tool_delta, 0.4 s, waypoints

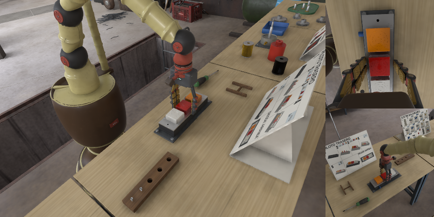R 43 571 673, 0 100 0, 78 0 -63, 75. Base. Camera 628, -5 65 76, 100 8 0

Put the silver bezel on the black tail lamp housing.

R500500501500500500511 B500500500
